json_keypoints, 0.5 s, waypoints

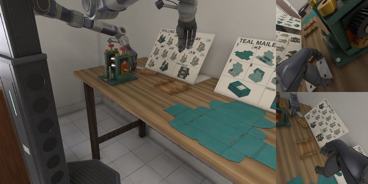R 375 -374 247, 0 0 -100, 94 35 0, 44, tips 15 17 124, 22 76 126, 4 76 126, -13 76 121, -27 78 109. L 573 72 33, 1 0 -100, 24 97 1, 71, tips 15 -2 125, 23 -88 126, 6 -88 125, -10 -40 60, -21 -40 55. Base. Camera -405 -717 411, 74 54 -41, 59 -81 0
{"right": {"points": [375.1, -373.9, 366.8, 345.4, -385.1, 246.7, 405.0, -362.9, 246.8], "thumb": [15.0, 17.5, 124.2], "index": [21.5, 76.0, 125.7], "middle": [4.1, 76.1, 125.7], "ring": [-12.7, 76.3, 121.2], "little": [-27.3, 78.3, 109.0]}, "left": {"points": [572.3, 71.7, 153.0, 584.3, 116.3, 33.2, 562.0, 28.0, 32.7], "thumb": [15.3, -2.4, 124.7], "index": [23.3, -88.4, 125.5], "middle": [6.3, -88.5, 125.0], "ring": [-9.7, -39.8, 60.4], "little": [-20.8, -39.5, 54.6]}, "base": [0.0, 0.0, 0.000]}

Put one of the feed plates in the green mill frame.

{"right": {"points": [374.9, -373.8, 366.8, 345.2, -385.1, 246.8, 404.8, -362.9, 246.8], "thumb": [15.2, 17.3, 124.2], "index": [21.5, 76.7, 125.6], "middle": [4.2, 76.2, 125.7], "little": [-27.4, 78.4, 109.0]}, "left": {"points": [553.7, 70.9, 265.5, 563.8, 108.4, 145.7, 545.1, 34.2, 145.4], "thumb": [16.1, -19.0, 124.6], "index": [22.5, -78.8, 125.7], "middle": [6.1, -80.6, 124.0], "ring": [-9.6, -40.7, 56.7], "little": [-21.1, -40.6, 51.3]}, "base": [0.1, -0.1, -0.001]}
